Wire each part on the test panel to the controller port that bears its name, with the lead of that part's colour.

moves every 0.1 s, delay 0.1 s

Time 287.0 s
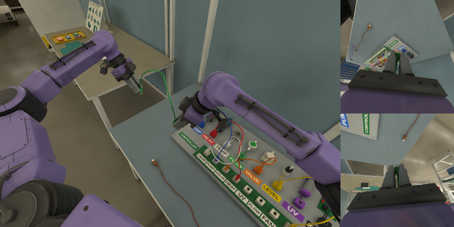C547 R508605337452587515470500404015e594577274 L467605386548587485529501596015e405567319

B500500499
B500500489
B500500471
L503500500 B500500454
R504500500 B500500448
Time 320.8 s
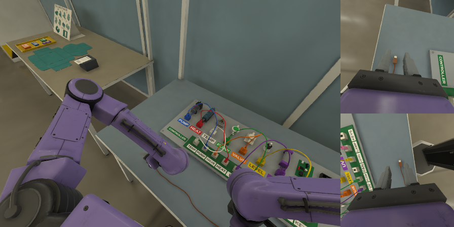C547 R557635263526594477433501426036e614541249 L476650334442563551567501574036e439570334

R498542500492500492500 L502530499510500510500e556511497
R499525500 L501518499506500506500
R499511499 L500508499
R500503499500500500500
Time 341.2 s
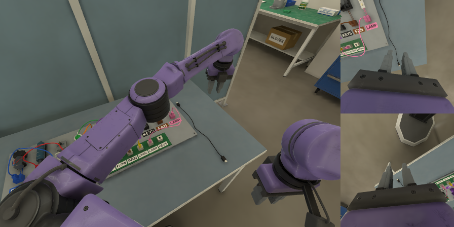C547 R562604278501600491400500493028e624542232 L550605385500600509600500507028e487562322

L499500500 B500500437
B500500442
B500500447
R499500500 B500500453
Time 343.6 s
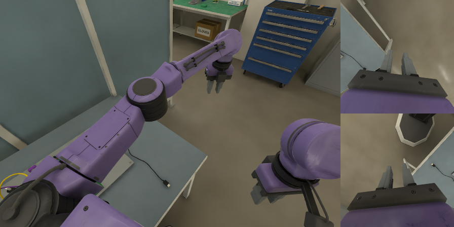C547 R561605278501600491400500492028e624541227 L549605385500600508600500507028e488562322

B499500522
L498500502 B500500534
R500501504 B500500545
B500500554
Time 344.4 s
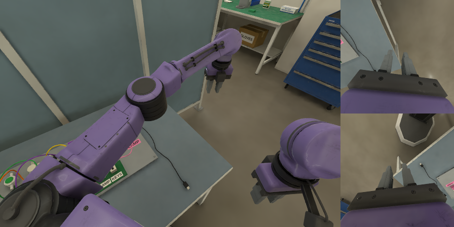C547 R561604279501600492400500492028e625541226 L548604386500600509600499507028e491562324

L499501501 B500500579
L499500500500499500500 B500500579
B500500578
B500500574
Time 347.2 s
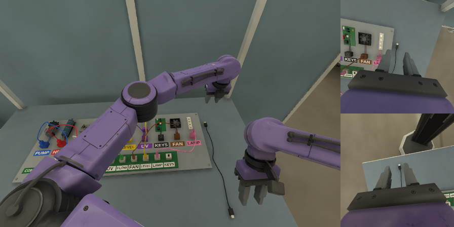C547 R562624281504588452400500492036e617547250 L551623389497596528600500508036e482568328

R500542504480500498500e478531536 L503535504509500500500
R500544503480500499500 L502536503508500500500
R500547503480500499500 L502534502508500501500
R500549503480500499500e468543531 L501533502507500501500
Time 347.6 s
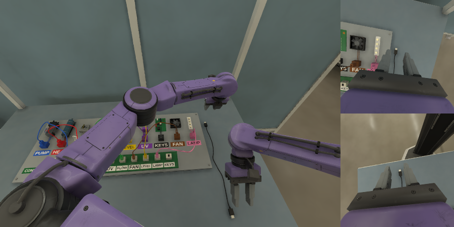C547 R562640282505572431400500492036e608558263 L552636390497592538600500508036e481573328

R500549503481500498500e466548527 L502529501507500500500e504509498
R500544502484499499500 L501524501505499500500e501514497
R500535501487499499500 L501518500504500500500
R500521500 L500511500
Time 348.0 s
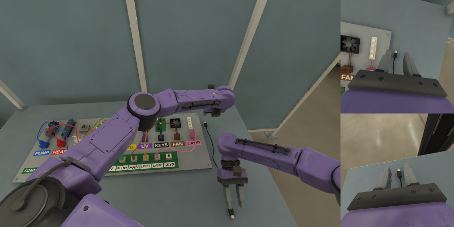C547 R562657283507554416400500492036e596574273 L553647391496589545600500508036e482578327

L500505500502500500500
R500502500500500500500
hold
hold
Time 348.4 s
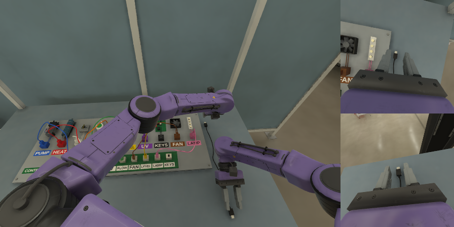C547 R562661284508550414400500491036e591580275 L553649391496588547600500508036e483580327

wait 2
R500507497500498500490
R500514495500497499500
R500518494500496499500
R500515496
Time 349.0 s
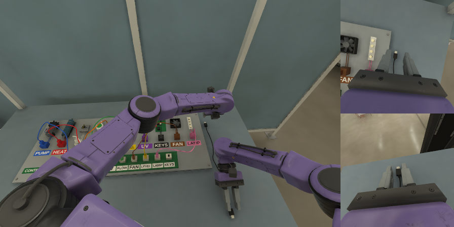C547 R562663283509550414401500489026e591582275 L553649391496588547600500508036e483580327

R500511498
R500508499
hold
hold
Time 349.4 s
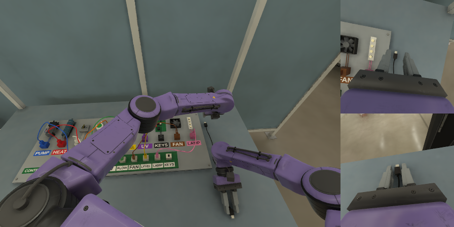C547 R562668282511550414401500487026e589585275 L553649391496588547600500508036e483580327

hold
R500501500500500500474
hold
hold
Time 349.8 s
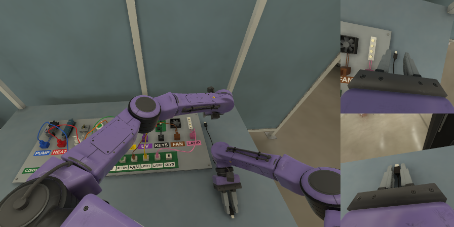C547 R562668282511550414401500487015e589585275 L553649391496588547600500508036e483580327

hold
R501500500501500500500
R501495503506500501500e512491496
R500488506512500501500e522482492
R499480508518500502500e530472488 L501503499505500500500
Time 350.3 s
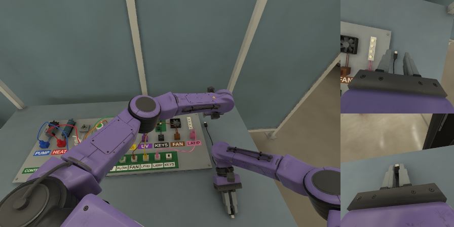C547 R562667282511553416401500487015e590584275 L553649391496588547600500508036e483580327

R498477509521500503500e532470485 L500507497510500501500
R498479508522500503500e531471483 L500512496516500501500
R498482508522500503500e530477480 L500514496519500501500
R499484507522500503500 L500515497520500501500
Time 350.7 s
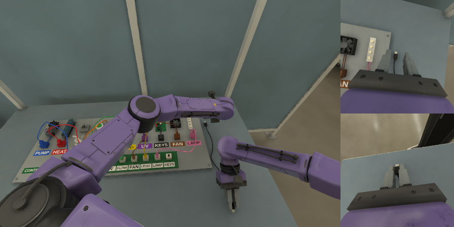C547 R561659285509573433401500487015e601574270 L553652390495581558600500509036e482580328

R499486507522500503500 L500515496521500501500
R499489506522500503500 L500515496520500502500
R499490506522500503500 L501514495520500501500
R499490506522500503500e523491474 L501511497517500501500
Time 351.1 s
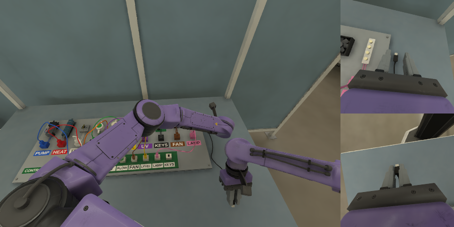C547 R561655288506589456401500487015e611567262 L553658389493564577600500509036e484583326

R500491506522500503500e521494474 L501509497514501501500
R500491505522500502500e521497473 L500505498
R499492505522500502500 L500502499504500500500
R499492505519500502500
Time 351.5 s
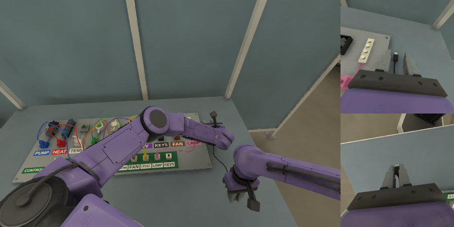C547 R561651290503598482401500487015e619565253 L553660388493551586600500508036e488587323

R499494504515500502500
R499496503509500502500
hold
R500500500501500500500
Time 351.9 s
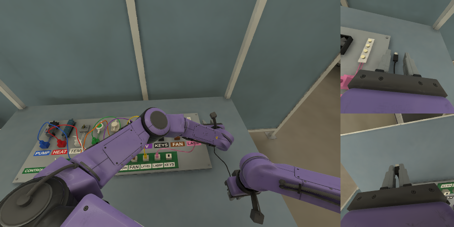C547 R560650291500600499401500487015e624564246 L553661388493550586600500508036e488588323

R500500500
hold
hold
hold
L499508504500500500490
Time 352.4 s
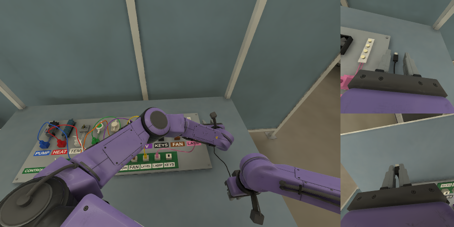C547 R560650291500600500401500487015e624564246 L553661388493550586600500508036e488588323

L498515508
L498518508500500501500
L498516506
L500511503
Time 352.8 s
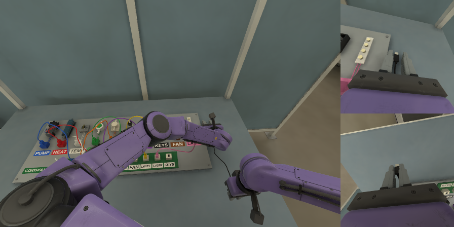C547 R560650291500600500401500487015e624564246 L552665390493550586600500509026e490591321

L500508501
L500504500e498506499
hold
hold
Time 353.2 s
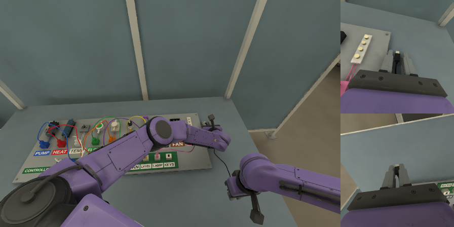C547 R560650291500600500401500487015e624564246 L552668391492550586600500509026e491594319

hold
hold
L500502499500500500474
hold
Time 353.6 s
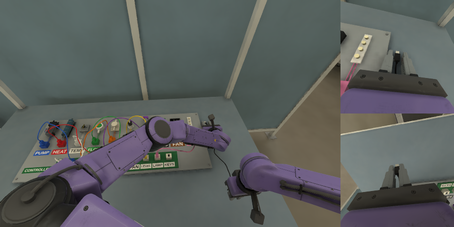C547 R560649291500600500401500487015e624564246 L552667391493550586600500508022e491594319

L499502500
hold
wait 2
R500487500 L499494497493500500500
R500474500 L499484494487500499500
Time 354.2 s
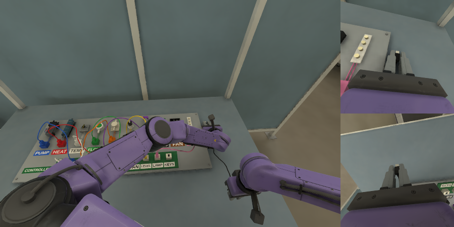C547 R560649291500600500401500487015e624564246 L552667391493550586600500508015e491594319

R498460501501499500500e502481491 L500473491481500499500
R494454502501497501500 L500468488478500498500
R488455507503492502500 L500465488477499498500
R482461511504487504500 L498465488477498497500e478474514
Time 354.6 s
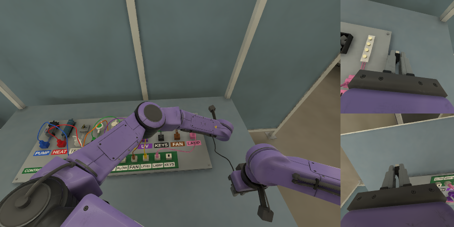C547 R559635292499600501401500485015e624558243 L552659387494568573600500508015e485585325

R478469514505484505500 L493465490477496495500e477480514
R476475515505483505500 L488466491478494494500
R476479516506484505500 L483467492480491492500
R476481515506484505500 L479468493481489491500
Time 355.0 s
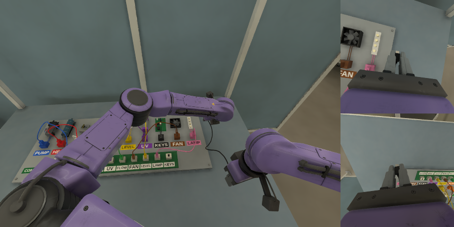C547 R551623296493600506406496465015e622554244 L550646384496586552599496514015e476576330

R476483515506484506500e495505511 L476469494482487490500
R475484515506483506500e495507512 L474470495483485490500
R476485516506483506500e494507512 L473472495485484490500
R476486516506483505500e493507513 L472473496486484490500
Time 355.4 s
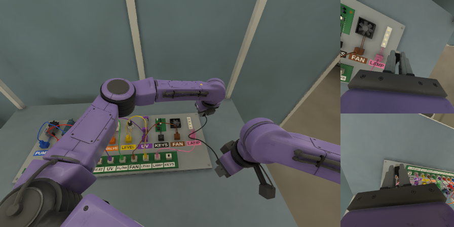C547 R542618302484598511416493446015e620555248 L541636381501595532594489532015e465570334

R476487515506484505500 L470474496486484490500
R475488515506484505500 L469474497486483490500e463493502
R475489515506484506500 L469475497487482490500e462495500
R475489516506483506500 L469475497488482490500
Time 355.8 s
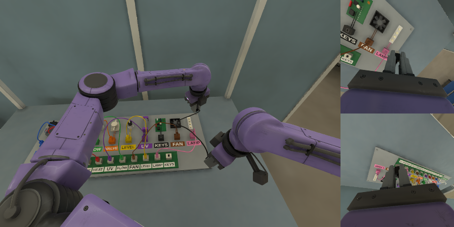C547 R534613307476596514429492430015e618557253 L531627380508598517584484552015e452566335

R476490516506483505500 L469476497488482490500
R475492516506483505500 L468477497488482490500
R474494516506484505500e488514516 L468478497488482490500
R474496516506484506500e486517517 L468479497488482490500
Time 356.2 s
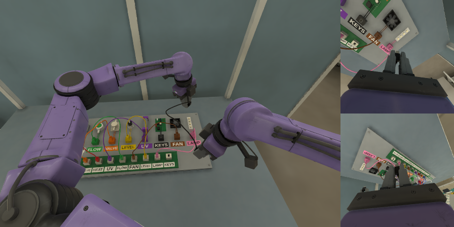C547 R524609313466593514447493416015e614560259 L519618379518598506567483572015e438564334

R474499517506484506500e487520516 L467482497488482490500
R474504518506484506500 L467485496488482490500
R472514518506484505500 L467488496488483490500
R472524517506485505500 L466493496488483490500
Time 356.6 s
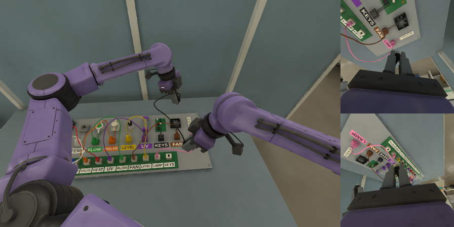C547 R515610319457589512465496406015e608567265 L508612378531595498547487587015e425564330

R476536515504489503500e481531514 L465503496488483490500
R482544513503493502500e485533510 L465515495488484490500e463515481
R486548511502495501500e485532507 L469534494490487492500e471519482
R489550512501494501500e485530506 L475549493493491495500e475520486
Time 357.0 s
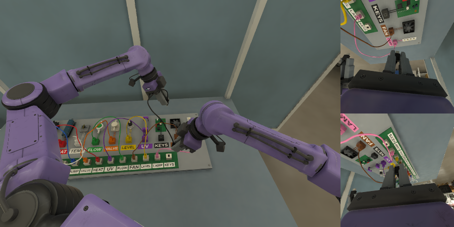C547 R506623325452587510479500402015e602577270 L495614376544590492527495596015e412566324

R491549515501491501500e481531506 L481559490496492497500
R494547518501488501500e477529507 L486562487497490498500
R496542520501486500500e474527507 L491558481498485498500
R498536520500485500500 L495552476499482499500
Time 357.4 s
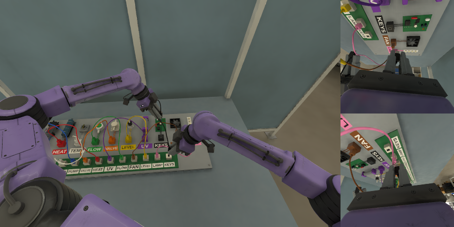C547 R503640330450586505491500400015e595588272 L489635372548587493515500599015e404573318

R499528517500486500500 L499541476500482499500
R499521513501489500500 L501531480500485500500
R500512508501493500500 L501518487500490500500
hold
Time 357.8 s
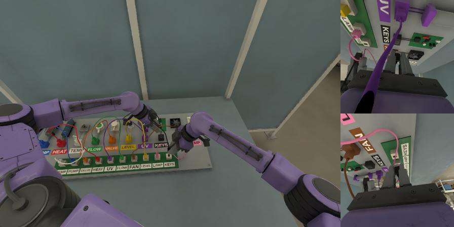C547 R502650336450586497508500400015e585594275 L488650364550587503494500600015e399576313

R501501501
R500500500
hold
hold
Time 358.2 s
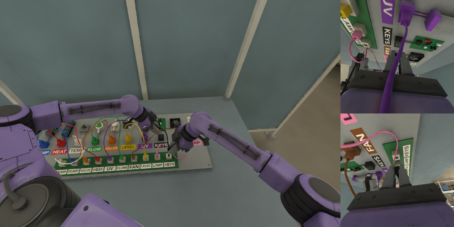C547 R502650337450586496509501400015e583594275 L488651363550587504491500600015e398576313

hold
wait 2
R500500507
R499501513
R498504516
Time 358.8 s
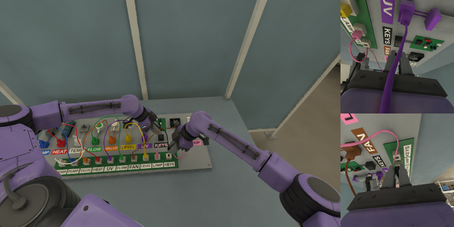C547 R502650338450586496509500400015e583594275 L488650363550587504491500600015e398576313

R498508514
R499513509
R500516503
R501513497
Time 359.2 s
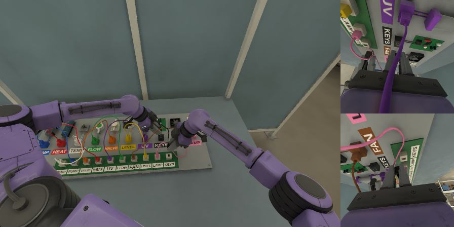C547 R502654343450586495509500400015e577595277 L488651363550587504491500600015e398576313

R501508493e505507496
R501503489e510506495
R502501487
R501499487
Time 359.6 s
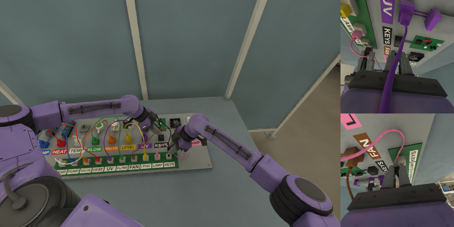C547 R502657340450586496509501400015e578597275 L488651363550587504491500600015e398576313

R501500490
R500500494
hold
R500500499
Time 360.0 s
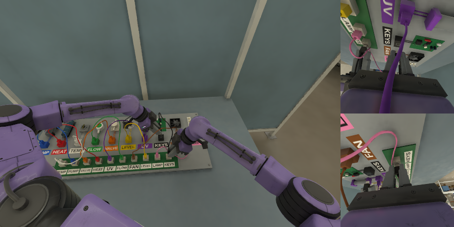C547 R502657337450586496509501400015e582597274 L488651363550587504491500600015e398576313

hold
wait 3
L501507500
L501513500
R500501500 L501516499
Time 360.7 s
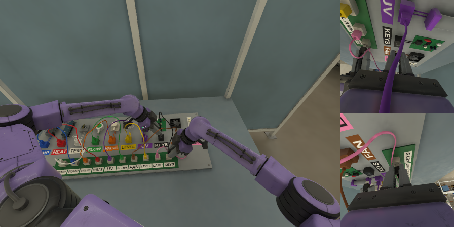C547 R502657337450586496509500400015e582598274 L488651363550587504491500600015e398576313

R500503500 L500514500
R500507499 L500511499
R500509499 L500509500
R500509499 L500510500
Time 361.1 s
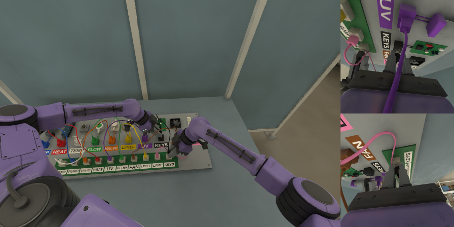C547 R502658337450586496509501400015e582598274 L489656363550587504491500600015e400577314

L500511500
hold
hold
hold
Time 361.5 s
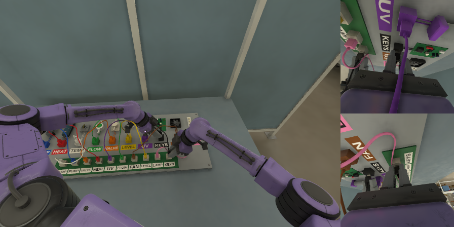C547 R502658338449586497509502400015e582598275 L489659364550586505491500600015e400578315

hold
R500509499 L500510500
R500512499 L501513500
R500514500 L501516500
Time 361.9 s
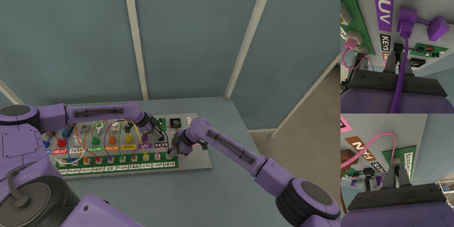C547 R502658338449586497509502400015e582598275 L489659364550586505491500600015e400578315

R500515500 L501517500
R500515500
hold
hold
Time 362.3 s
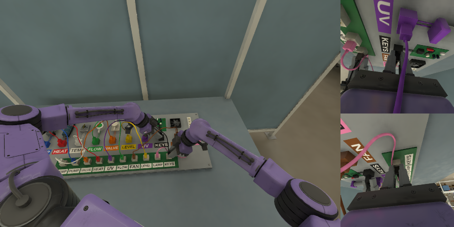C547 R502660338449586497508502400015e581599275 L489660365551586505491499600015e400578316

R500510499 L500512500
R500504499 L500505500
R500498499 L500498500
R500497499e499499501 L501497500
L501496500
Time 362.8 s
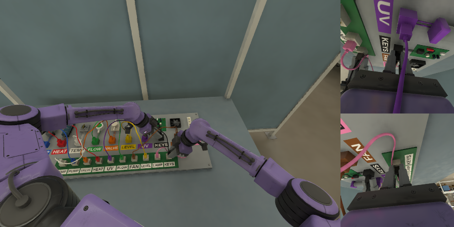C547 R502659337449586497509501400015e582598274 L488660363550586504491500600015e400578315

R500497499500500499500
hold
hold
R500498499500500501513 L501498500501500499513
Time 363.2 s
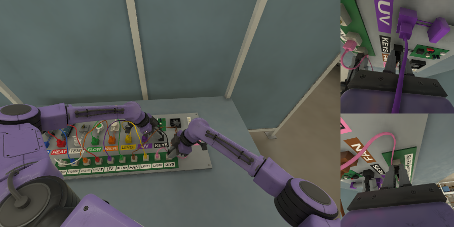C547 R502659336451587496509500400015e581598274 L489660363549587504491501600015e400577314

R502497499 L501499500
R509485500 L500499500500504499500
R516471501 L499500500500508500500
R519454502e521479500 L500499501500512500500
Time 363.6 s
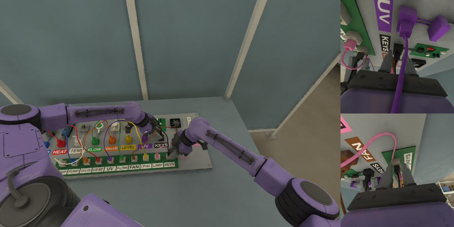C547 R503658337450587496509500400028e582598274 L489659364550587504493500600028e401578315

R519444501500500499500e520474501 L500499501500515500500
R513438500500500496500e513469503 L500497501500516500500
R508436500500500493500 L498496501500516500500
R502436500500500489500 L497496503500516500500
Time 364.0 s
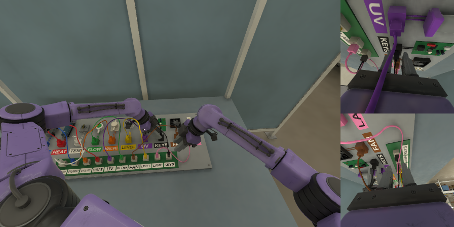C547 R509639337451587496509501400028e589589274 L488659364550587495510500600028e402578317

R500437499500500486540e488449510 L495496505500517500500
R509441493500501484540e492450505 L493493508500517500500e508503506
R522447486500503485540e505454496 L492489511500516500500e508503505
R538459478500506487526e524462486 L493480517500512500500
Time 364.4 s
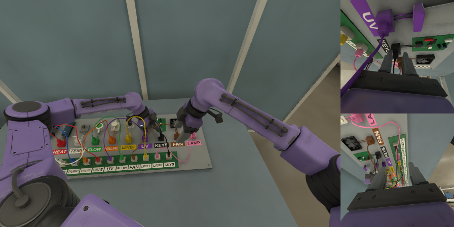C547 R511616337466594497508500400068e587571277 L487657365548587485530500595028e405578319

R549469472499507489500e535469478 L496470522501508501500
R556480469499508491500e542477472 L500462522501503503500
R559486467499508493500e545484467 L501458517502499505500
R559491467498508494500e544489464 L503455511502496507500
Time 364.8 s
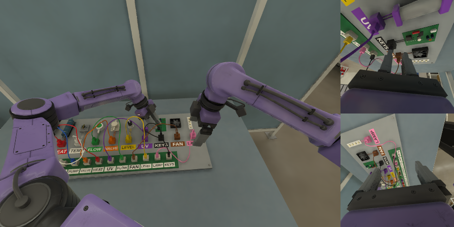C547 R526603328480598500500500400094e598559271 L485648372545587480541500591028e408577321

R559494466498508495500e542491460 L503454506503495508500
R559496467498508495500e539493458 L503453504503494509500
R559497467498508496500e537496455 L503453502504494510500
R560498467498508496500e534499453 L502453500504494510500
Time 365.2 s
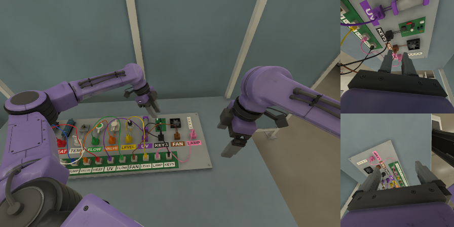C547 R547600317486599501490500401094e614555257 L486631376537592485536501593028e409571322

R560500467498509496500e531501450 L502454498504495510540
R559500467499509496500e527503449 L499455494504496511540
R559500467499508497500e523505448 L496456489504497511540
R559500467499508497500e520508447 L491460482504499512528
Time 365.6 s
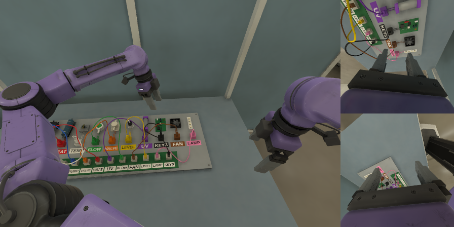C547 R569599305491600501479499402094e625555240 L486614375526596492530500595067e410565323

R557500468498508497500 L486466477504501511500
R545501474498507497500 L486478477503503509500
R532501481499505498500 L488490481502503506500
R523501487499503498500 L490497485501503504500
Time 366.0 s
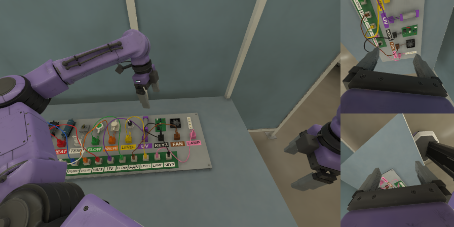C547 R588599295494600501469499405094e632558222 L482601368513599497530499595094e408559321

R520501490499502498500 L490499488500503503500
R520500490499503499500 L491498487500504503500
R522500488500503499500 L490498485500504503500
R533500481500505498500 L486498478501505504500
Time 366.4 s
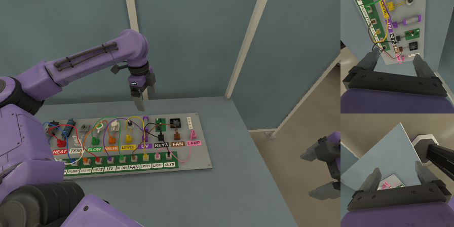C547 R597599290496600501466499406094e633559215 L479600363508600498533499594094e405559318

R544500475499506497500 L482498472502507505500
R546499474499507497500 L481498471502507505500
R540499477499506498500 L484499475501506505500
R525500486 L490500485500504503500
